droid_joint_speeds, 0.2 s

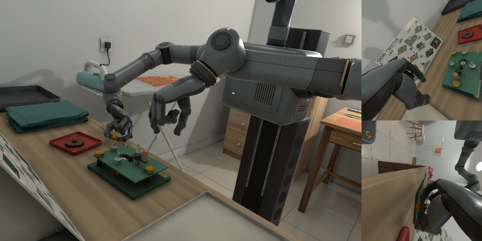R joints 13 87 -34 101 163 -51 -165, 498 -282 34, 71 46 -53, -48 87 12, 10, tips 17 27 108, 25 63 109, 6 44 65, -13 42 58. L joints 76 69 -68 127 65 -64 55, 547 64 207, 0 1 -100, -89 45 0, 17, tips 16 -23 123, 26 -70 125, 6 -43 75, -13 -40 67. Torso joints 598. Camera 917 500 426, -65 -69 -32, -75 65 13

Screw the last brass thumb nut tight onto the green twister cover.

[-1.21, -0.23, 1.14, 0.32, 0.01, 0.51, -0.29, 0.94, 0.000, 0.000, 0.000, 0.000, 0.000, 0.000, 0.000, 0.000, 0.000, 0.000, 0.000, 0.000, 0.00, 0.00, 0.00, 0.00, 0.00, 0.00, 0.00, 0.81, 0.000, 0.000, 0.000, 0.000, 0.000, 0.000, 0.000, 0.000, 0.000, 0.000, 0.000, 0.000, 0.000]
